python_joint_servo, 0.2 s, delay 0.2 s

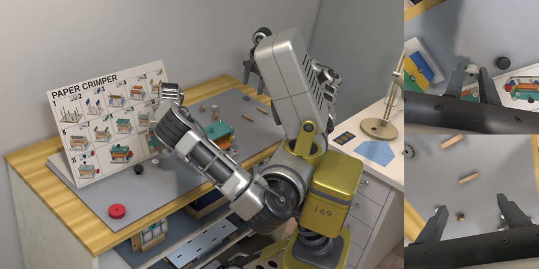R joints 119 86 -99 90 -88 110 -55, 359 -517 169, 0 1 -100, -86 51 0, 80. L joints 117 1 -117 74 -56 76 6, 471 -27 118, 1 0 -100, 83 56 1, 23. Torso joints 326. Base. Camera -96 1053 1016, 31 -77 -56, -89 -44 10
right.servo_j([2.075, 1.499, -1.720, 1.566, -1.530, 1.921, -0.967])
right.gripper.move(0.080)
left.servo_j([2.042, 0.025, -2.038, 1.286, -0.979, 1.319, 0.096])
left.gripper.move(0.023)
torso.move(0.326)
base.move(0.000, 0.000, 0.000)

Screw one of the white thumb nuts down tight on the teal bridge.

left.servo_j([2.151, -0.128, -1.979, 1.287, -0.865, 1.348, 0.517])
left.gripper.move(0.000)
